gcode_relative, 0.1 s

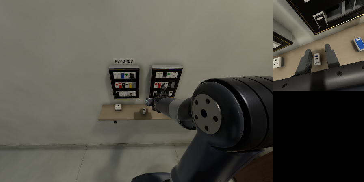R 527 39 950, 74 6 -67, -3 -99 -12, 31. Base. Camera 26 152 1459, 77 -1 -64, -2 -100 0

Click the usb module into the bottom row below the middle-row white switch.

G91 G1 X0.5 Y4.5 Z-6.8 A-0.2 B3.8 C-0.2 S31.0
